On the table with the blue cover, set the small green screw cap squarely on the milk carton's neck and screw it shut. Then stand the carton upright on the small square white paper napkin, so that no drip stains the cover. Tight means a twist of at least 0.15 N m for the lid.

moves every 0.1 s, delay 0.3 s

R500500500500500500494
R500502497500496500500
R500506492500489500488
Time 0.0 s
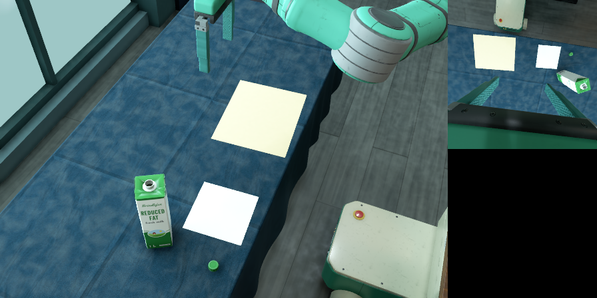C548 R495675486500600500461500408128e561618416

R500512485500485500500
R499517478500484500494
R499522471500483500500e515508486
R499526467500483500494e518510484
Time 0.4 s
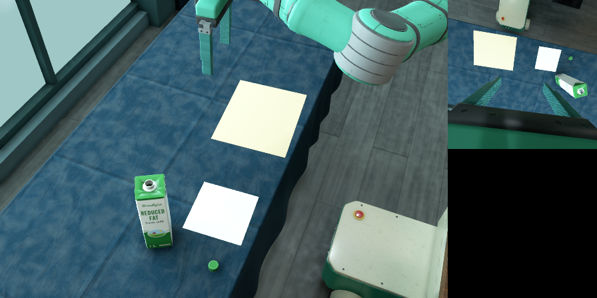C548 R495678482500600500473500404116e563619414

R499529462500484500500e519513483
R499531459500484500494e520516483
R500532457500484500500e520517484
R500533457500484500494e519518485
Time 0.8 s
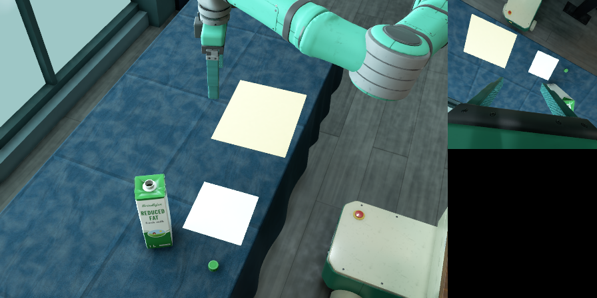C548 R495689468500600500498500400104e570623407

R499533457499484501500e518517487
R499533458499483501494e517518488
R499532458500483500500e515518490
R499532457500484500494e514518491
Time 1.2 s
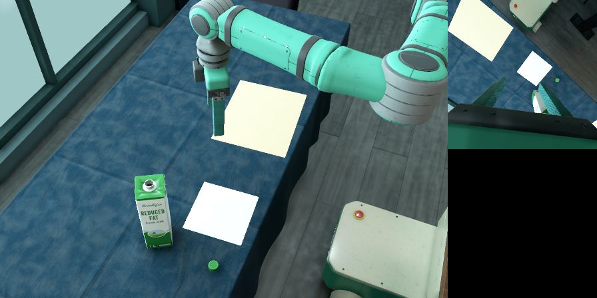C548 R495703450500600500522500402092e578631401

R499532457499484500500e513518492
R499533458499484500494e512518493
R499533457499484501500e511518494
R499533457500484501494e509518495
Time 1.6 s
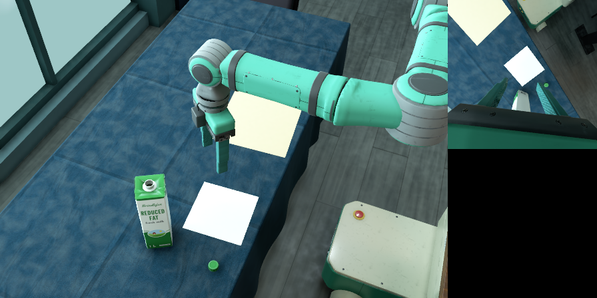C548 R494717431501600501545500411080e584639397

R499533458500484500500
R499533459499484500494
R500535462499483500500
R499535466499483501494
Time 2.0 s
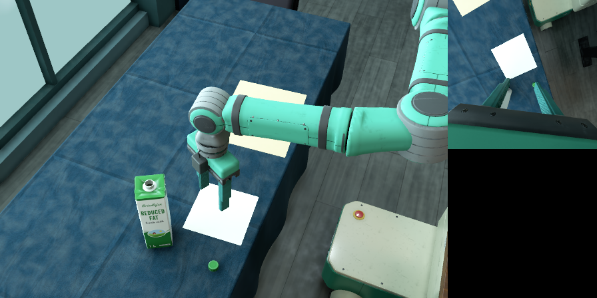C548 R494732413500600501565501424068e588647395

R499535473499484501500e499518501
R500533480499484500494e497516502
R499529487499485500500e497515503
R500525493500488500500
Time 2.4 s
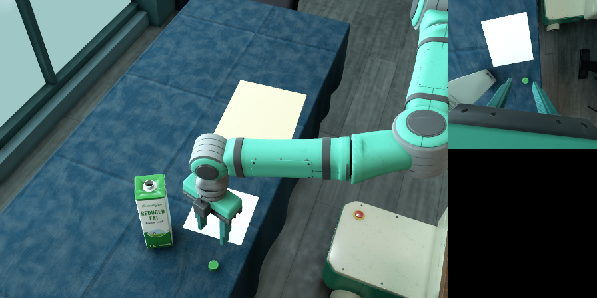C548 R494747398500600501582500443056e588657395

R500519497500491501500
R500514500499493501500
R500508500499495500500
R499505500
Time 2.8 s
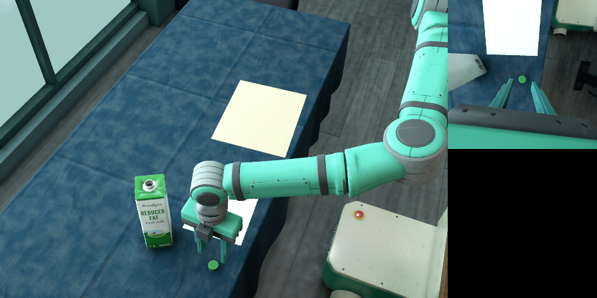C548 R493758395500600501591500459050e587663396

R500503500500499500500
hold
hold
hold
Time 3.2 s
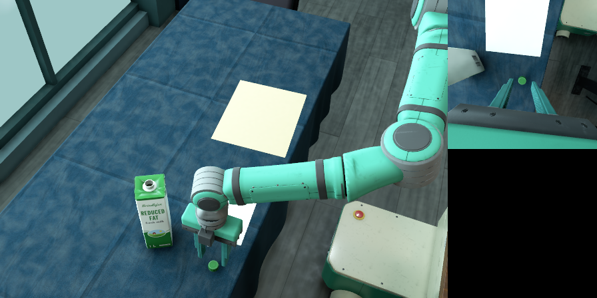C548 R493761394500600500593500464050e587665397

hold
R500509499
R499518498
R499520499
R500515500e497506502
R500511500
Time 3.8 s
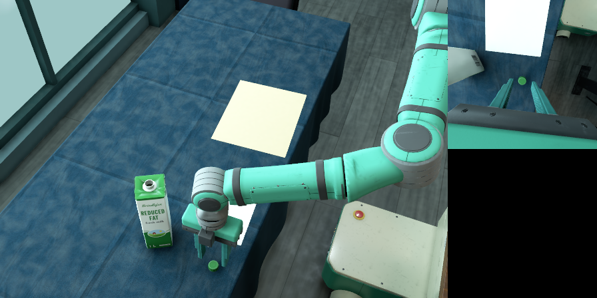C548 R493764394500600500593500464050e587668397

R499507500
R500504500
R500502500
R500500500500500500460
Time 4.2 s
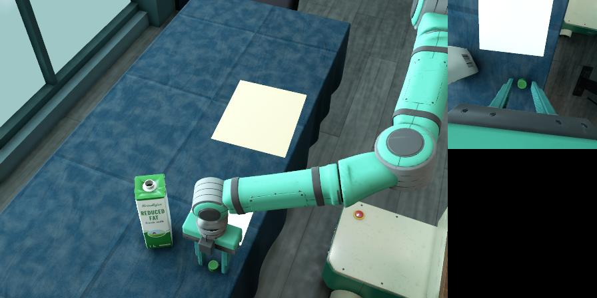C548 R493770394500600500593500464050e585670398

R500500500500500500460
R501499500500500500460
R500500500500500500490
R500500500500500500490
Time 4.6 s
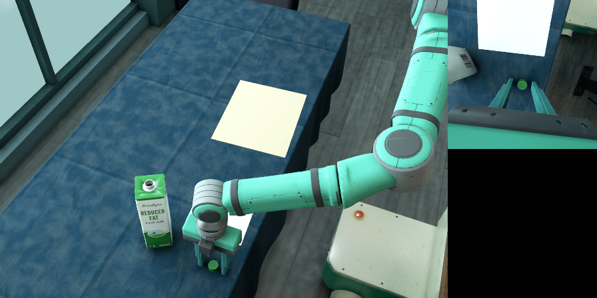C548 R493771394500600500593500464030e585670398

R500500500500500500490
hold
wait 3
R500493501501493500500
R499485502503485499500
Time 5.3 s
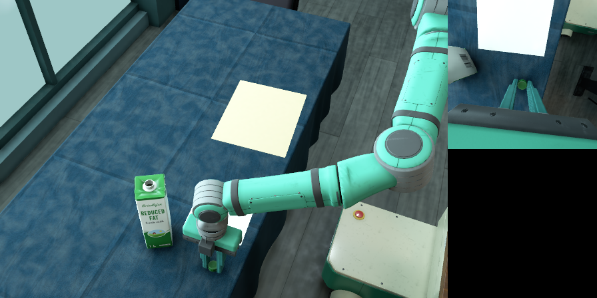C548 R493771394500600500593500464026e586670398

R498477502504482499500
R496471503504482499500e499486498
R492464506503482500500e498481498
R489458509504483500500e496479499
